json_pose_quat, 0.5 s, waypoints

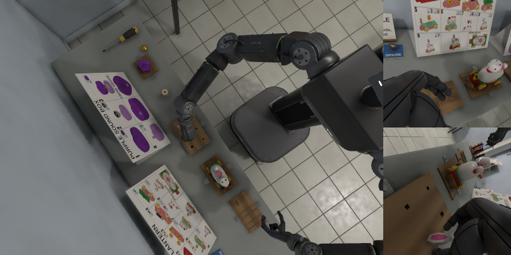R 538 -237 808, 42 0 -91, 0 100 1, 18, tips 13 18 104, 13 61 105, 6 36 62, -8 33 55, -18 33 50. L 436 245 927, -38 -70 -61, -90 13 40, 52, tips 12 -7 105, 20 -71 106, 5 -72 105, -8 -33 55, -18 -33 50. Base. Camera 559 -168 2058, -5 -7 -100, -82 57 1
{"right": {"position": [0.538, -0.237, 0.808], "rotation": [0.213, 0.002, 0.977, 0.003], "gripper": 0.018, "thumb": [0.013, 0.018, 0.104], "index": [0.013, 0.061, 0.105], "middle": [0.006, 0.036, 0.062], "ring": [-0.008, 0.033, 0.055], "little": [-0.018, 0.033, 0.050]}, "left": {"position": [0.436, 0.245, 0.927], "rotation": [0.424, 0.648, -0.622, 0.117], "gripper": 0.052, "thumb": [0.012, -0.007, 0.105], "index": [0.020, -0.071, 0.106], "middle": [0.005, -0.072, 0.105], "ring": [-0.008, -0.033, 0.055], "little": [-0.018, -0.033, 0.050]}, "base": [0.000, 0.000, 0.000]}

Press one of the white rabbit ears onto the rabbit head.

{"right": {"rotation": [0.209, 0.005, 0.978, 0.004], "gripper": 0.007, "thumb": [0.013, 0.026, 0.104], "index": [0.013, 0.052, 0.105], "little": [-0.017, 0.032, 0.048]}, "left": {"thumb": [0.012, -0.006, 0.105], "index": [0.019, -0.072, 0.105], "middle": [0.005, -0.073, 0.105], "ring": [-0.008, -0.034, 0.054]}}
